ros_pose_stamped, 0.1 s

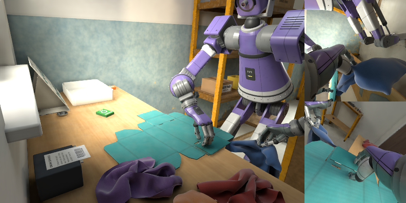R 480 100 758, 0 10 -99, 1 99 10, 37, tips 21 24 123, 21 76 125, 4 77 125, -12 76 122. L 229 227 706, 53 -26 -81, 45 89 0, 0, tips -2 -46 120, 20 -40 122, 9 -53 128, -13 -48 122. Base. Camera 1036 560 1155, -53 -78 -33, -83 55 2
right_pose: {position: {x: 0.4802, y: 0.1005, z: 0.7583}, orientation: {x: 0.004, y: 0.999, z: 0.051, w: 0.001}}
right_gripper: {position: 0.0368}
right_thumb: {thumb_x: 0.0210, thumb_y: 0.0245, thumb_z: 0.1227}
right_index: {index_x: 0.0213, index_y: 0.0758, index_z: 0.1254}
right_middle: {middle_x: 0.0038, middle_y: 0.0767, middle_z: 0.1251}
right_ring: {ring_x: -0.0123, ring_y: 0.0762, ring_z: 0.1218}
left_pose: {position: {x: 0.2287, y: 0.2268, z: 0.7056}, orientation: {x: 0.219, y: 0.926, z: -0.069, w: 0.300}}
left_gripper: {position: 0.0000}
left_thumb: {thumb_x: -0.0022, thumb_y: -0.0461, thumb_z: 0.1198}
left_index: {index_x: 0.0198, index_y: -0.0403, index_z: 0.1217}
left_middle: {middle_x: 0.0094, middle_y: -0.0525, middle_z: 0.1282}
left_ring: {ring_x: -0.0133, ring_y: -0.0482, ring_z: 0.1225}
base: {forward: 0.0000, left: 0.0000, turn_left: 0.000}

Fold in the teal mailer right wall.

right_pose: {position: {x: 0.4804, y: 0.0988, z: 0.7439}, orientation: {x: 0.004, y: 0.996, z: 0.089, w: 0.002}}
right_gripper: {position: 0.0476}
right_thumb: {thumb_x: 0.0149, thumb_y: 0.0150, thumb_z: 0.1247}
right_index: {index_x: 0.0213, index_y: 0.0775, index_z: 0.1255}
right_middle: {middle_x: 0.0038, middle_y: 0.0783, middle_z: 0.1251}
right_ring: {ring_x: -0.0123, ring_y: 0.0782, ring_z: 0.1218}
left_pose: {position: {x: 0.2324, y: 0.2258, z: 0.7053}, orientation: {x: 0.221, y: 0.926, z: -0.069, w: 0.299}}
left_thumb: {thumb_x: 0.0174, thumb_y: -0.0708, thumb_z: 0.1091}
left_index: {index_x: 0.0184, index_y: -0.0301, index_z: 0.1156}
left_middle: {middle_x: 0.0048, middle_y: -0.0373, middle_z: 0.1198}
left_ring: {ring_x: -0.0128, ring_y: -0.0467, ring_z: 0.1219}
